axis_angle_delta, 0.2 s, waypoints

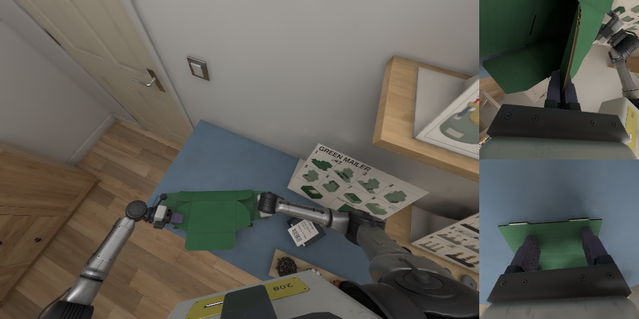R 260 -135 15, 0 0 -100, -100 7 0, 70. L 277 247 96, -34 -81 -47, 23 -56 80, 4. Base. Head -12 69. Camera 215 -11 852, 36 -7 -93, -20 -98 0

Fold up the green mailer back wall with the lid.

right position: -0.3 -0.2 -1.3; rotation: -0.10 -0.09 0.99 0.3; gripper: 7.0
left position: -0.2 -0.2 -0.4; rotation: 0.42 0.90 -0.06 4.3; gripper: 0.0
base: 0.0 0.0 0.0
